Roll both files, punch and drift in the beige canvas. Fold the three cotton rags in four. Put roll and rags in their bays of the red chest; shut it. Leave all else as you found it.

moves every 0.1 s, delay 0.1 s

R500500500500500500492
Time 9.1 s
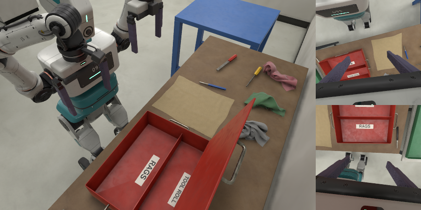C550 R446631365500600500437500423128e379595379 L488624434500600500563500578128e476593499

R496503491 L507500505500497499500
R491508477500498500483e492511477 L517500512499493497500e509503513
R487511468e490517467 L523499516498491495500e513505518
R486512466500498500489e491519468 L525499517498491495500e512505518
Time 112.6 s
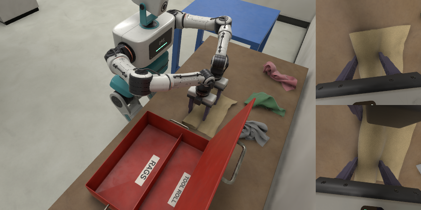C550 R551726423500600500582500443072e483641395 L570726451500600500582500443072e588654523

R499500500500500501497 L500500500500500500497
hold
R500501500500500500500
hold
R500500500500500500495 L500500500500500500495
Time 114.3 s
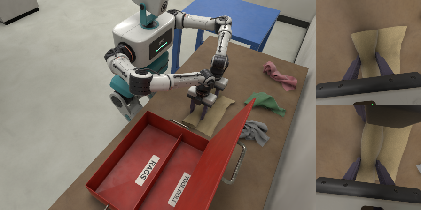C550 R551726423500600500582500443052e484641396 L570726451500600500582500443050e588654523

R500500500500500500497
hold
hold
hold
R500501500500500500493 L500500500500500500493
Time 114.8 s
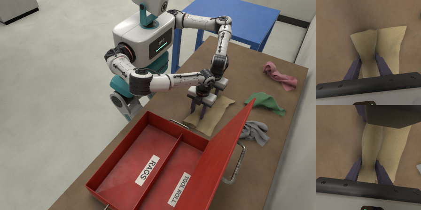C550 R551726423500600500582500443044e484641395 L570726451500600500582500443046e588654523

hold
R500500500500500500493
L500500500500500500504
R500500499500500500493
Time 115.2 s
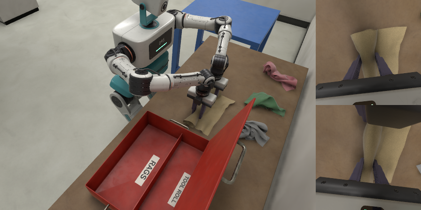C550 R551726424500600501582500443031e484641395 L570726451500600500582500443046e588654523

L500500500500500500493
R500501500500500500493
hold
L500501500500500500504
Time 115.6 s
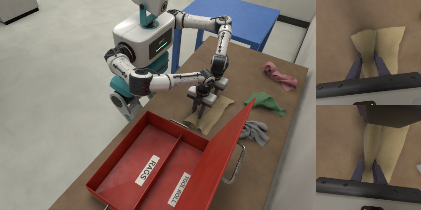C550 R551726423500600501582500443027e483641395 L570726451500600500582500443040e588654524

L500501500500500500493
hold
L501500500501500500493
R500501499499500500504 L500501500501500500493
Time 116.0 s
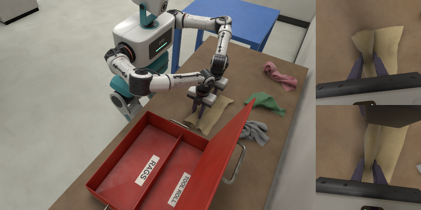C550 R551726424500600501582500443027e483641395 L570726451500600500582499443029e588654524

R500501499 L500501500
hold
L500501500500500500504
R500501499500500500500 L500501501
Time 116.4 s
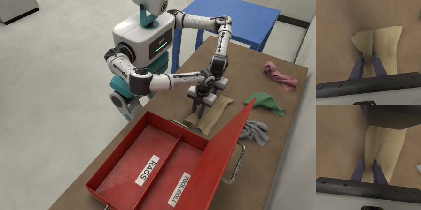C550 R551726424500600500582500443027e484641396 L570726451501600500582499443029e588654523

hold
R501499499 L500500500
R501497499 L501497500
R501493499 L501493500
